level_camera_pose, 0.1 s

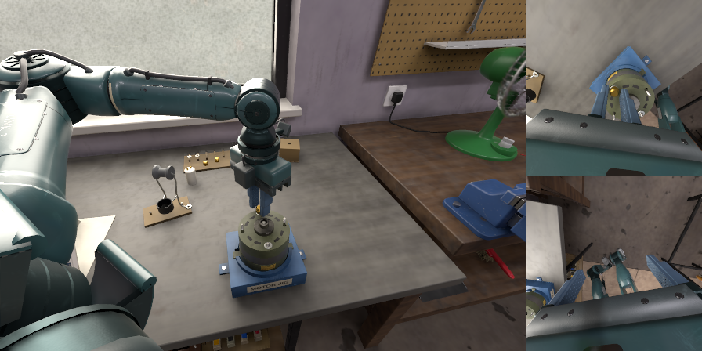R 395 241 37, 0 100 0, 57 0 -82, 110. L -7 336 337, 0 100 0, 69 0 -72, 21. Base. Camera 474, 0 61 79, 100 0 0
R599560259500600500557500418110 L498584334500600500569500428021 B500500500

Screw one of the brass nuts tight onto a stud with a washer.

L498584334500600500596500472029
